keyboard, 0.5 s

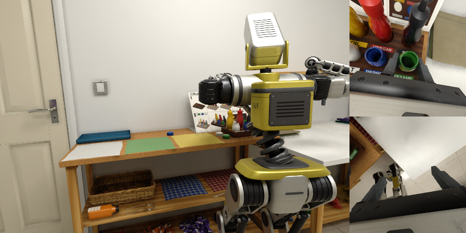R 716 109 1018, 0 100 0, 98 0 -22, 110. L 503 225 1177, -15 77 62, 97 0 23, 43. Base. Camera 301, -1 15 99, 100 4 0

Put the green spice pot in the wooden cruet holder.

L> f9 x8
